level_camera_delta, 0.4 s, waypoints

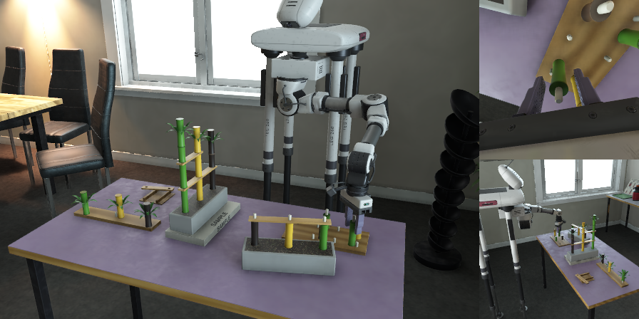R 364 681 1193, 0 100 0, -32 0 95, 46. Base. Camera 761, 0 35 94, 100 1 0

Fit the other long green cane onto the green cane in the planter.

R500500500500500500460
